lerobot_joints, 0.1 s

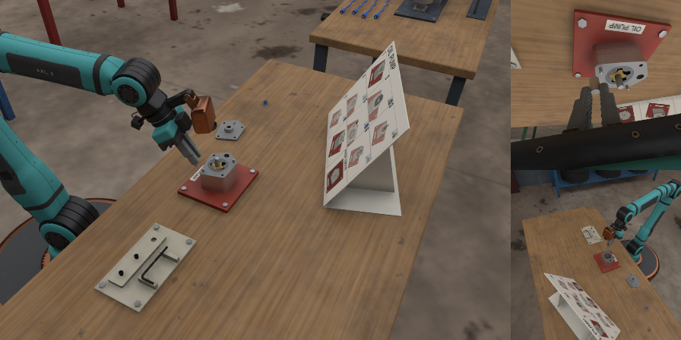R joints -23 -28 123 4 55 -9, 450 174 124, 44 24 -87, -50 87 -1, 13. Camera 1056 -419 815, -44 61 -66, 81 59 1
{"j1.pos": -22.5, "j2.pos": -27.5, "j3.pos": 123.2, "j4.pos": 3.8, "j5.pos": 54.7, "j6.pos": -8.8, "grip.pos": 11}

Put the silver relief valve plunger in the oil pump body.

{"j1.pos": -31.0, "j2.pos": -23.3, "j3.pos": 120.0, "j4.pos": 1.5, "j5.pos": 53.8, "j6.pos": -3.3, "grip.pos": 0}
